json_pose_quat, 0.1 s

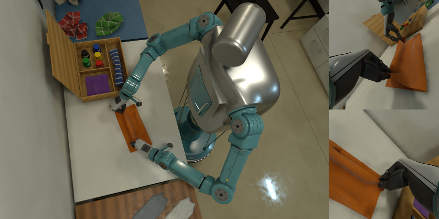R 506 -66 48, -18 5 -98, 97 14 -18, 0, tips 15 40 125, 23 48 125, 6 48 126. L 467 136 44, 31 -29 -91, -67 61 -42, 0, tips 13 -38 125, 23 -47 125, 5 -50 126. Base. Camera 531 404 1275, -20 -33 -92, -96 23 12
{"right": {"position": [0.506, -0.066, 0.048], "rotation": [0.087, -0.653, -0.751, 0.041], "gripper": 0.000, "thumb": [0.015, 0.040, 0.125], "index": [0.023, 0.048, 0.125], "middle": [0.006, 0.048, 0.126]}, "left": {"position": [0.467, 0.136, 0.044], "rotation": [0.086, -0.392, 0.894, -0.199], "gripper": 0.000, "thumb": [0.013, -0.038, 0.125], "index": [0.023, -0.047, 0.125], "middle": [0.005, -0.050, 0.126]}, "base": [0.000, 0.000, 0.000]}

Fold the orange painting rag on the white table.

{"right": {"position": [0.516, -0.065, 0.036], "rotation": [0.089, -0.654, -0.750, 0.051], "thumb": [0.018, 0.063, 0.115], "index": [0.020, 0.036, 0.120], "middle": [0.005, 0.040, 0.121]}, "left": {"position": [0.476, 0.138, 0.034], "rotation": [0.086, -0.392, 0.894, -0.198], "thumb": [0.017, -0.061, 0.116], "index": [0.019, -0.034, 0.119], "middle": [0.005, -0.042, 0.122]}}
